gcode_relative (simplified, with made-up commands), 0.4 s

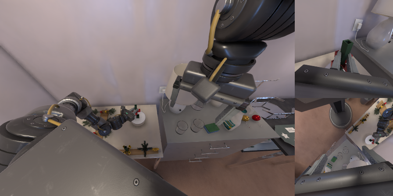R 317 -1 649, 0 0 -100, 0 100 0, 110. L 502 358 190, 94 -12 -31, -13 -99 -1, 18. Base. Camera 120 38 869, 59 32 -74, 48 -88 0

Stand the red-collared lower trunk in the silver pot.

T2 G91 G1 X1.6 Y-2.2 Z-13.1 A-0.2 B-1.4 C-1.3 S9.7
